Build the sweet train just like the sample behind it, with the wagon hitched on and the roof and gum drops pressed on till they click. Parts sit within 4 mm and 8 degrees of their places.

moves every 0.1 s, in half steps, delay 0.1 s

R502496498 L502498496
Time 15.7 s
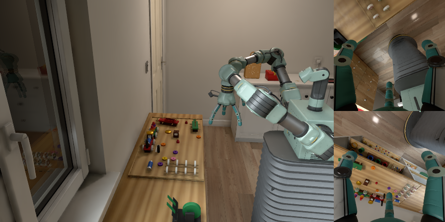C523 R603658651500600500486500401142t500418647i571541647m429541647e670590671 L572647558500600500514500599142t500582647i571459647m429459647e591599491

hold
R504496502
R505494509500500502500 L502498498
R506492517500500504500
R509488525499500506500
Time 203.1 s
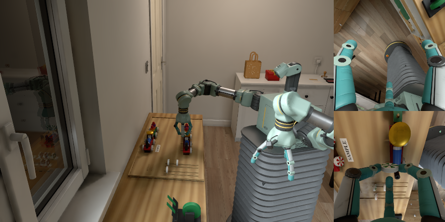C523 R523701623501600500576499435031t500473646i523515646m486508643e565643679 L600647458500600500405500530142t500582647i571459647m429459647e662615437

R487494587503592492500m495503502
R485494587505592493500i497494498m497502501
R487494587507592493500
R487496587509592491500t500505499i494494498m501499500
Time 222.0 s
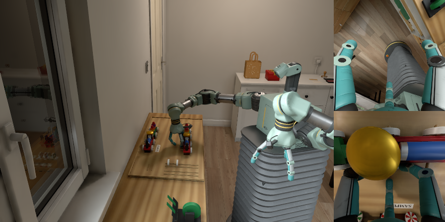C523 R518727636514599498443507418043t500469647i527517647m478513645e566660679 L599647458500600500405500530142t500582647i571459647m429459647e662615437

R500496500i504501500m493504501
R496498500500498500500i504501500
R488498501500496496500m496503501
R482500502499496492500t500507500i494496500m504498501
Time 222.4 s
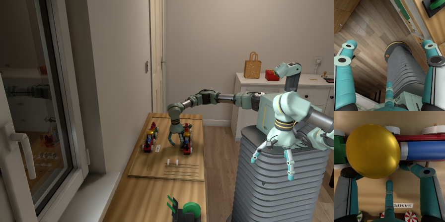C523 R518727636514599498444507418054t500464647i531518647m471516646e566660679 L600647458500600500405500530142t500582647i571459647m429459647e662615437

R480500501498496484500t500513500i489494500m509495501
R482498500499498480500t500513500i489494500m510494501
R490496501t500502499i498499499m502499499
Rt500506498i493496497m507496497
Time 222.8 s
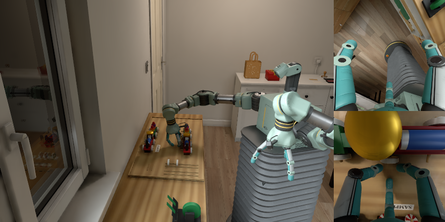C523 R514727636524597498446512417033t500477647i521513647m479513647e562660673 L599647458500600500405500530142t500582647i571459647m429459647e662615437

Rt500504500i496497500m504498500
Rt500505499i495497499m505497499
Rt500506498i492495497m508495497
R504498500t500501500i500500501m500499500
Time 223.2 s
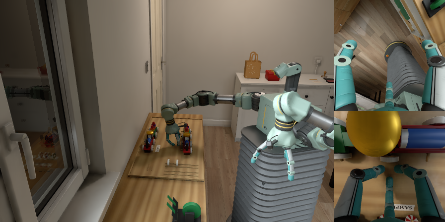C523 R514727636525597498446512417020t500482645i515509645m484509645e561659671 L600647458500600500405500530142t500582647i571459647m429459647e662615437

R512498501t500503499i497498499m503498499
R520496500t500497501i504502502m497502502
R524496501t500497501
R520496499m497502502
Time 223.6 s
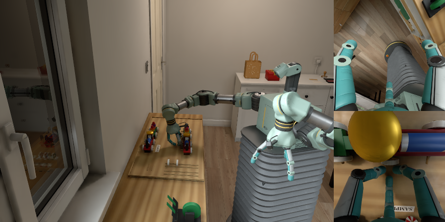C523 R516727636525597498446513417019t500482645i515509645m485509645e562660672 L599647458500600500405500530142t500582647i571459647m429459647e662615437

R514498500500500498500t500499501i501501501
hold
hold
hold
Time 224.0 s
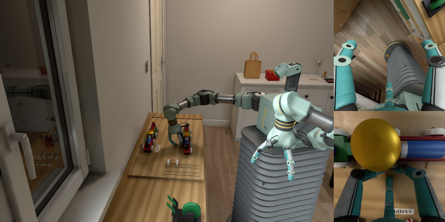C523 R518727636526597498446513417024t500480647i517510647m483510647e562660674 L600647458500600500405500530142t500582647i571459647m429459647e662615437

hold
R494478501
R488456502
R488424499498494502500
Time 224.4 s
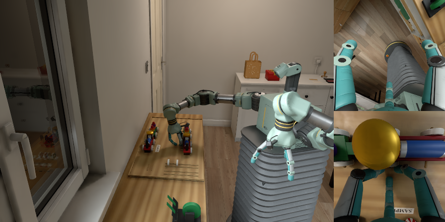C523 R517724636526597498446513417024t500480647i517510647m483510647e562658673 L600647458500600500405500530142t500582647i571459647m429459647e662615437

R495406491496484503500t500496500i504502500m496502500
R501412474491460507500t500488500i511506500m489506500
R505436458487436510500t500484500i514508500m486508500
R507464446482420512500i511506500
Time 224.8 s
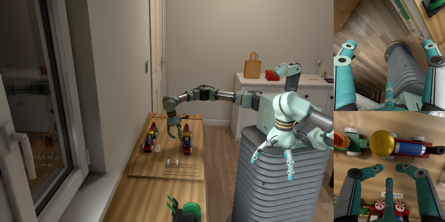C523 R516709632523597499465507407044t500469647i526515647m474515647e561649673 L600647458500600500405500530142t500582647i571459647m429459647e662615437

R505480444482412512500
R505488444484410512500
R505490442486410512500
R505492442486410512500
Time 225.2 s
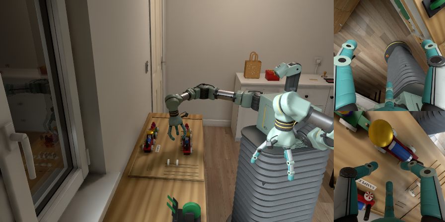C523 R516707623517599500512497401057t500463647i531518647m468518647e560648671 L599647458500600500405500530142t500582647i571459647m429459647e662615437

R505492442489410511500
R505492444491410511500
R505490444493410511500
R507490444493410511500
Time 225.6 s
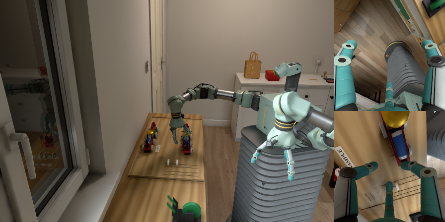C523 R517706613510600500563494423057t500463647i532518647m468518647e558646667 L600647458500600500405500530142t500582647i571459647m429459647e662615437

R505490444495410511500
R505492444497410512500
R505492444499410512500
R507492444499408512500
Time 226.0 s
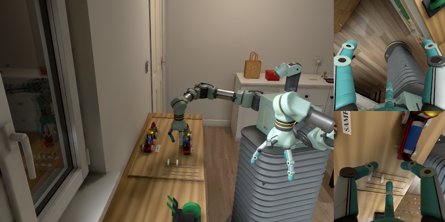C523 R517705603502600501595498469057t500463647i532518647m468518647e556643661 L600647458500600500405500530142t500582647i571459647m429459647e662615437

R505490444501408512500
R505492444503410510500
R505492444505410511500
R505494444507410511500
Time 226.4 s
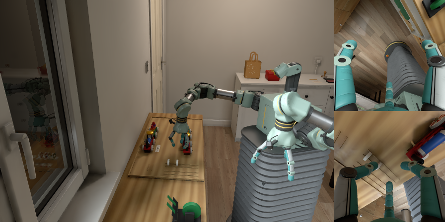C523 R517704592495600501597505526057t500463647i532518647m468518647e554640655 L600647458500600500405500530142t500582647i571459647m429459647e662615437

R505502444509410511500
R506528450509420509500
R505556460507434509500
R503574476505458505500
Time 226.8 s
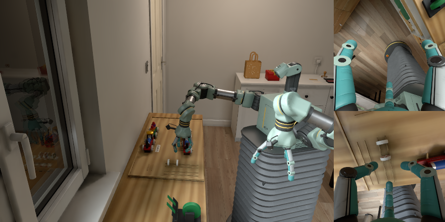C523 R518706582488599502570507572057t500463647i532518647m468518647e552638647 L600647458500600500405500530142t500582647i571459647m429459647e662615437

R501572490502478502500
R502548500
R502522502
hold
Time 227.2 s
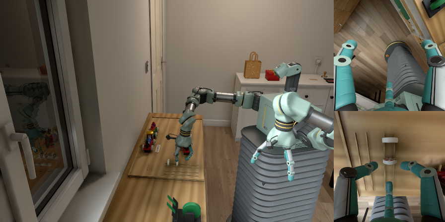C523 R518718580486599501558507581057t500463647i532518647m468518647e551644644 L599647458500600500405500530142t500582647i571459647m429459647e662615437

hold
R502496502
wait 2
R501496504
hold
